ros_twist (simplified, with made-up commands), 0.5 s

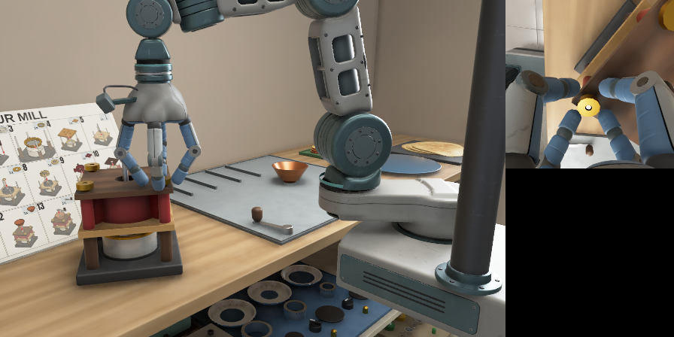R 383 390 183, 1 -1 -100, 79 -62 1, 38, tips 0 -29 157, 28 0 158, 0 29 157, -29 0 157. Base. Camera -265 817 397, 68 -69 -26, -71 -70 0

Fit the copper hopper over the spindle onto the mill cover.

twist: {linear: {x: 0.022, y: -0.078, z: 0.128}, angular: {x: 0.01, y: 0.01, z: -0.09}}
gripper: {position: 0.065}
thumb: {thumb_x: 0.000, thumb_y: -0.036, thumb_z: 0.000}
index: {index_x: 0.038, index_y: 0.000, index_z: 0.000}
middle: {middle_x: 0.000, middle_y: 0.036, middle_z: 0.000}
ring: {ring_x: -0.034, ring_y: 0.000, ring_z: 0.000}
cmd_vel: {linear: {x: 0.000, y: 0.000}, angular: {z: 0.000}}
